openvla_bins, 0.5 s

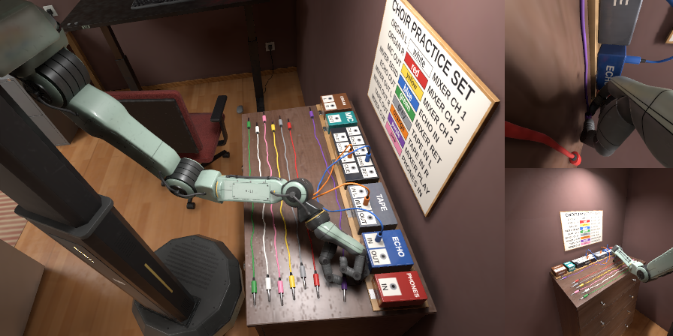R 231 297 754, -5 99 -9, 98 3 -21, 0, tips 22 42 129, 24 69 131, 8 52 80, -13 49 72. Base. Camera 797, -12 -64 -76

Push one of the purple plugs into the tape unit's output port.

125 102 100 136 136 127 0 128 128 128 128 128 128 128 129 125 128 129 125 128 128 128
